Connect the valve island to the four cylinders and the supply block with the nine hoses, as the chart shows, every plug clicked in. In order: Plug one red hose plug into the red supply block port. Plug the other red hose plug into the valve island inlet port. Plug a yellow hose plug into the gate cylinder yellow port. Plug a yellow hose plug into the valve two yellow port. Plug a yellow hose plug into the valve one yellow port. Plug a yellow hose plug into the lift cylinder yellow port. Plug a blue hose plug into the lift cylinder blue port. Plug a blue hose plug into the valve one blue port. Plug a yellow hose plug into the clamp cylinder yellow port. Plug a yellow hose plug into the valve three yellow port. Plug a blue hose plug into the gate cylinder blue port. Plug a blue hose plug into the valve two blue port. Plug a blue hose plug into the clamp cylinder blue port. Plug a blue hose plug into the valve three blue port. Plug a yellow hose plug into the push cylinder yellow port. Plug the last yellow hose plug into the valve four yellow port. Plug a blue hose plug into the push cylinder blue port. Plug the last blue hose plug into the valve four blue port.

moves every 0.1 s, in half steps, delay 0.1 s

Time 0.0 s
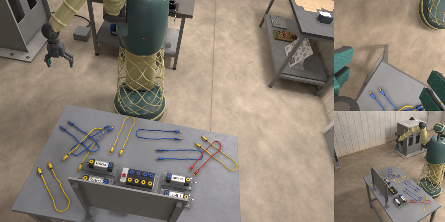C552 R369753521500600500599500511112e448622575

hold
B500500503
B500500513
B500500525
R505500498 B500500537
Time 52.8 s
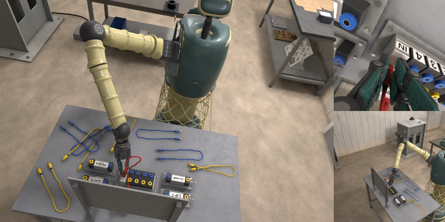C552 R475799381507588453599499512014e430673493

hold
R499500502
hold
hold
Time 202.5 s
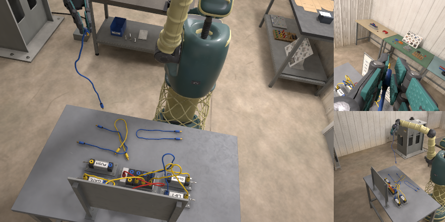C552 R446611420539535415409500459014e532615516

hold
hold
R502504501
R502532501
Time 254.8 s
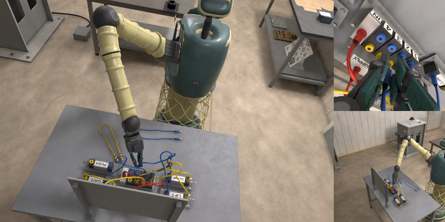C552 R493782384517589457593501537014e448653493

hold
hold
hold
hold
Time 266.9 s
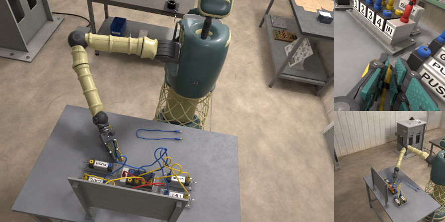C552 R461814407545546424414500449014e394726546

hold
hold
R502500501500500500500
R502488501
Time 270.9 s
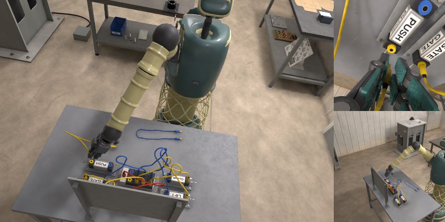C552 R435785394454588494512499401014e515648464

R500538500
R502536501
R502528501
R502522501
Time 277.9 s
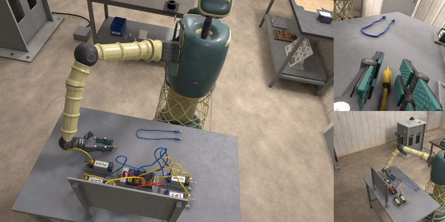C552 R450812424592534517518500402031e422699485

R500504500500500500497
R499508502
hold
R502500501500500500479
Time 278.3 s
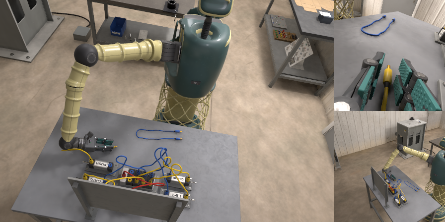C552 R450813424593534517518500402028e422700484

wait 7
R503500499
hold
hold
R504470497
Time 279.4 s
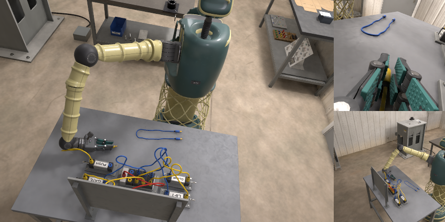C552 R450813424593534517518500402014e422700484

R508440493500496504500
R524432479495482522500
R543442463491468540500
R556458452486460551500
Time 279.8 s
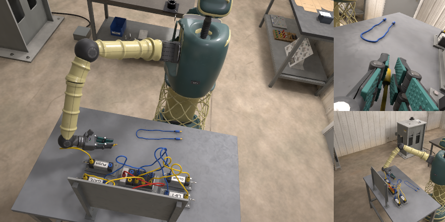C552 R452803420587544523526500403014e432684481

R560468452480458553500
R559472454477458551500
R554476455471458548500
R548478455467458544500
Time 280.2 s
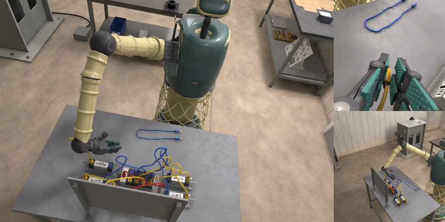C552 R465796410554576536554501416014e457665472

R542478456464458540500
R542474456461458538500
R548466457457458537500
R548464457454458533500
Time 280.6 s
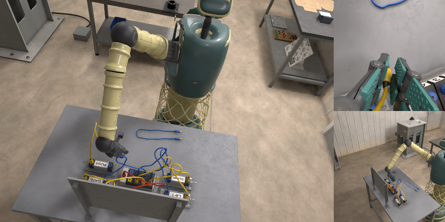C552 R472792401522594526575501434014e474653471

R540466455453458528500
R533470452452458520500
R531472448452460516500
R526474439458462512500
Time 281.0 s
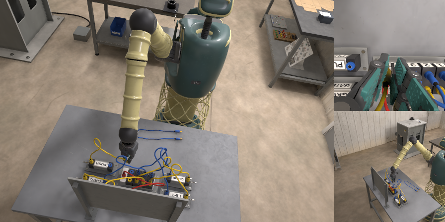C552 R481784391498600495592500462014e491640477

R519478436468468506500
R506490443484480501500e469516495
R493498456498492499500
R493498474
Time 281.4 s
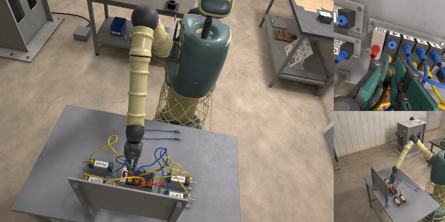C552 R485780377496596472599499485014e489641478

R498498490501498498500
R503498499
R502500501500500500500
hold
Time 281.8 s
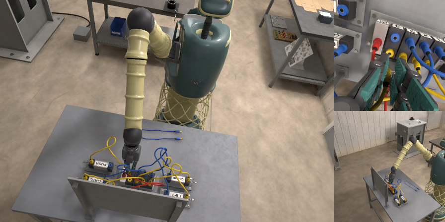C552 R485780375497596472599499486014e488642477

hold
hold
hold
hold
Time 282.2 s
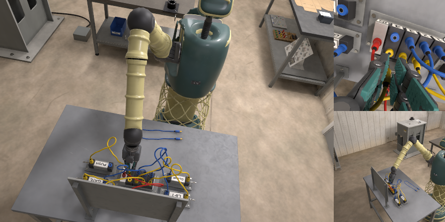C552 R485780375497596472599499486014e488642477

R500500500
hold
hold
hold
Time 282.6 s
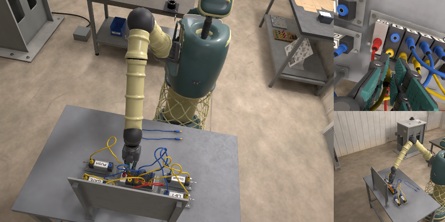C552 R485780375497596472599499486014e488642477

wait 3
R502510501494500499500
R501522503485500499500
R499532502
R499534502
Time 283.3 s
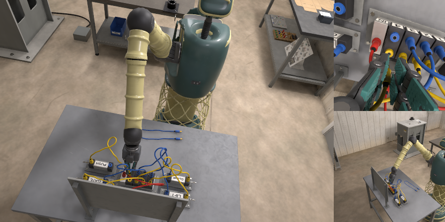C552 R485783375498594466599497486014e488642477

R500536500500502500500
R499532502
R498524504
R498518504
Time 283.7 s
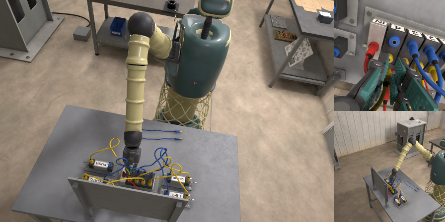C552 R485790375498594465599497486014e488645473

R499512502
R499508502
R499506502
R499508502
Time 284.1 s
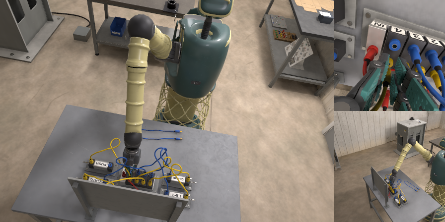C552 R485792375498594465599497485014e489646472

R500510500
R500510500
hold
hold
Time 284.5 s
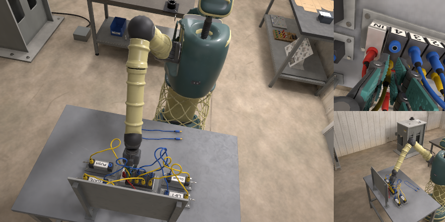C552 R485793375497594465599497485014e489647471

R502504501
hold
R500506500
R500514500
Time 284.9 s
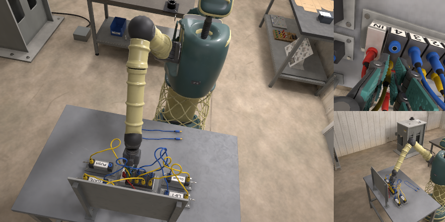C552 R485793375497594465599497485014e489647471

R500524500
R500530500
R502528501
R502528501
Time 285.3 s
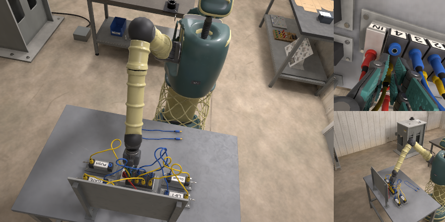C552 R485796375497593464599497485014e489648469

R502518501
R500514500
R500506500
R500504500
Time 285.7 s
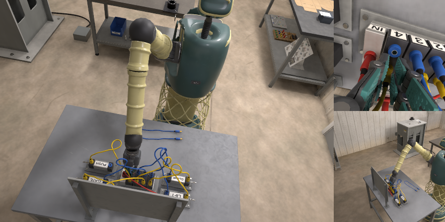C552 R485797375497593464599497485014e490648469

R502500501
R500500500
hold
hold
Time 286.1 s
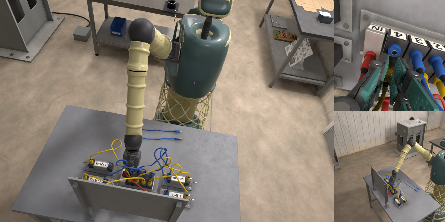C552 R485796375497594465599497485014e489648469

hold
hold
hold
hold
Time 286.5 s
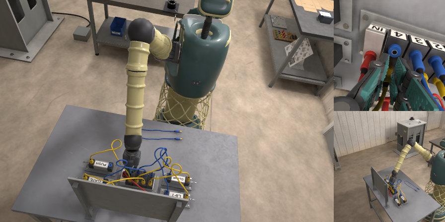C552 R485796375498594465599497485014e489648469

hold
hold
hold
R499500502500500500511
hold
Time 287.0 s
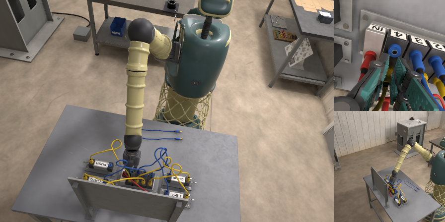C552 R485796375498594465599497485016e489648470

R500500500
hold
R502484505
R503454513
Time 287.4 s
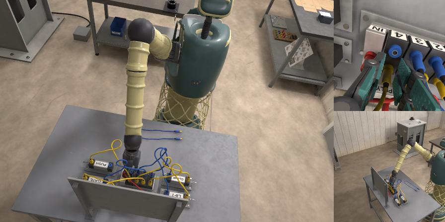C552 R484796375498594466599497485025e489648470

R510436534505504498500
R519436565514516498500
R530458591527528496500
R544490607536540491500e546468525
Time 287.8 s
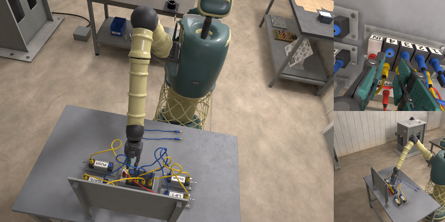C552 R488783388496597475596497474025e495637481

R555514608541548485500e535486506
R564522599544550480500e521498495
R575522587544548475500e500510487
R587522575541548472500e479518483
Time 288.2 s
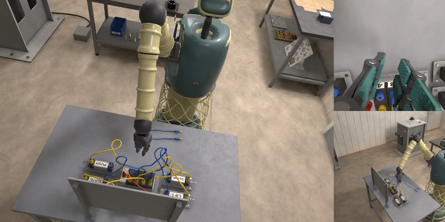C552 R502787409507600505580497440025e500635481

R591522568539548468500e460524482
R593522565536548464500e439530483
R594524563531548460500
R594526563528548458500
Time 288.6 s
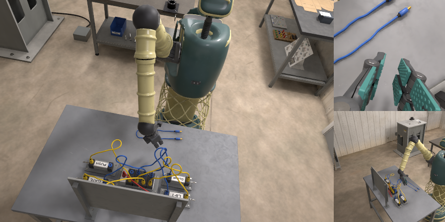C552 R520791422532593521557499418025e493639479

R589526563523548455500
R587528564519548454500
R579528560514544455517e354590505
R567526554509540460500e361598508
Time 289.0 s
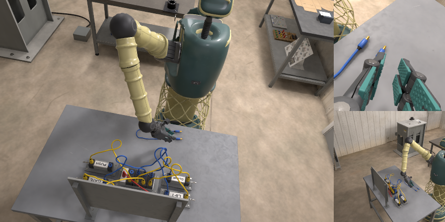C552 R539797436566573517525500403025e469650478

R553520542506532470500e377596512
R536514531503524477500e399586514
R521508520501514485500e428566513
R511504510502508492500e460540509
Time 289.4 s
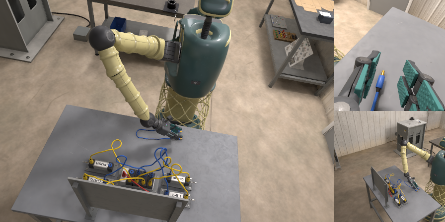C552 R550801444582557503504500400042e441672480

R505502503e483518503
Re496506500
hold
hold
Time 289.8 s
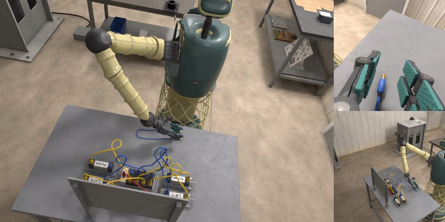C552 R550801444583556502502501400042e439674481

hold
R502522501498500499486
R504544502
R502546501
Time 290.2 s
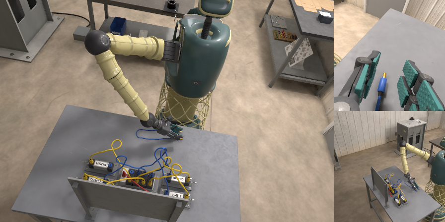C552 R551805445583556502502500400036e438676480

R500536500
R502528501
R502520501
R500512500
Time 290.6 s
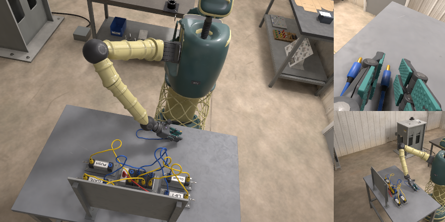C552 R551813445583556502502500400028e436686475

R500508500
hold
R502504501499500502490
R502504501500500500490
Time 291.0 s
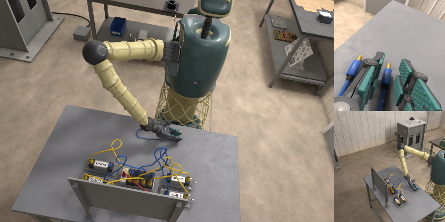C552 R551813445583556502502500400028e436687475

R500504500500500500490
R501504498498500499491
R501504498499500502491
hold
